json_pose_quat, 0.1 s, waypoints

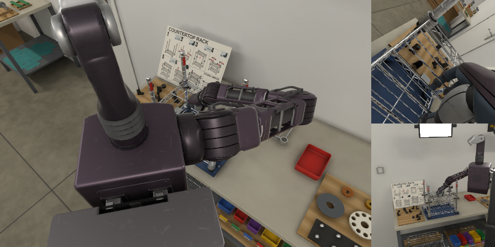R 447 -192 202, 11 -13 -98, 79 61 1, 17, tips 11 23 106, 19 72 106, 5 34 54, -11 70 102, -17 32 46. Base. Camera -219 -77 934, 64 -6 -76, -17 -98 -6
{"arm": {"position": [0.447, -0.192, 0.202], "rotation": [0.081, 0.437, 0.895, -0.034], "gripper": 0.017, "thumb": [0.011, 0.023, 0.106], "index": [0.019, 0.072, 0.106], "middle": [0.005, 0.034, 0.054], "ring": [-0.011, 0.070, 0.102], "little": [-0.017, 0.032, 0.046]}, "base": [0.000, 0.000, 0.000]}

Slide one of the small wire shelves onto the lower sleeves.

{"arm": {"position": [0.448, -0.192, 0.202], "rotation": [0.079, 0.434, 0.897, -0.036], "gripper": 0.007, "thumb": [0.014, 0.021, 0.105], "index": [0.019, 0.079, 0.106], "ring": [-0.011, 0.083, 0.102], "little": [-0.017, 0.032, 0.045]}}
